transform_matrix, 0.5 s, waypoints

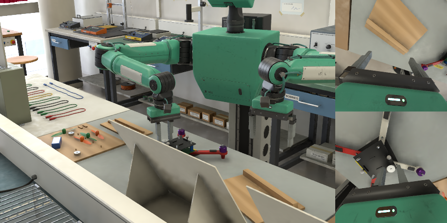R 557 -23 81, 0 0 -100, 83 -56 0, 32. L 564 384 171, 0 0 -100, -3 -100 0, 110. Base. Camera 1688 825 680, -76 -56 -33, -58 81 -4
right matrix: 0.556 0.831 -0.001 0.557 0.831 -0.556 0.003 -0.023 0.002 -0.002 -1.000 0.081; gripper: 0.032
left matrix: 0.999 -0.035 0.000 0.564 -0.035 -0.999 0.003 0.384 0.000 -0.003 -1.000 0.171; gripper: 0.110
base: 0.000 0.000 0.000

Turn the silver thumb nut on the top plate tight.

right matrix: 0.780 0.626 0.000 0.557 0.626 -0.780 0.002 -0.023 0.001 -0.001 -1.000 0.079; gripper: 0.000
left matrix: 0.999 -0.035 0.000 0.564 -0.035 -0.999 0.004 0.384 0.000 -0.004 -1.000 0.171
